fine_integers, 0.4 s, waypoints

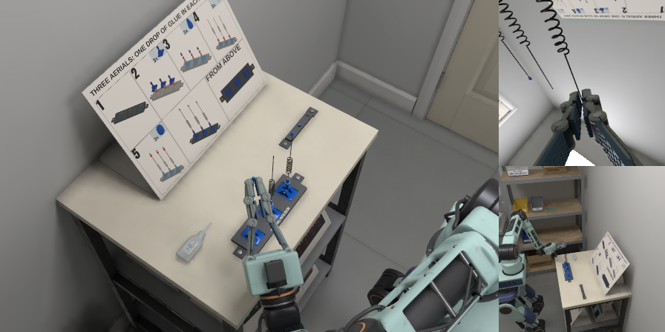R 407 119 213, 65 -58 49, 67 74 -1, 4. Base. Camera 111 557 1084, 32 -45 -83, -82 -57 0
40715,11929,21282,3772,10089,-6657,448,0,0,0

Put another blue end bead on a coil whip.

40721,11926,20905,3778,10098,-6657,31,-1,-10,-1
